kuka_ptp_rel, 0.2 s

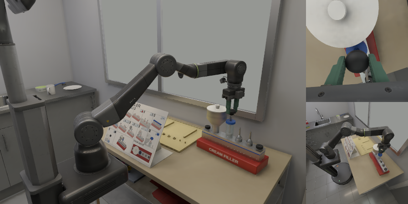R joints 22 62 26 0 92 -97, 703 -331 263, 0 0 -100, 96 -27 0, 40. Torso joints 545. Base. Camera -298 -807 665, 65 70 -32, 73 -69 -2

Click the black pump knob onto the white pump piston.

PTP_REL {A1 0.00, A2 -0.11, A3 0.39, A4 0.00, A5 -0.27, A6 0.00}
GRIP(0.8)
